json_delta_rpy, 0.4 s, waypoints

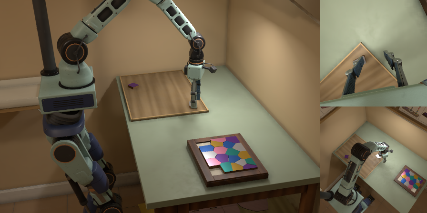R 547 27 80, 0 0 -100, -46 -89 1, 74. Base. Camera 89 -1541 907, 16 87 -47, 98 -20 -3

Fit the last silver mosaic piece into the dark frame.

{"arm": {"position": {"x": 11.3, "y": 70.1, "z": -15.8}, "rotation": {"roll": 0.3, "pitch": -0.2, "yaw": -3.9}}, "base": {"forward": 0.2, "left": 0.0, "turn_left": 0.0}}
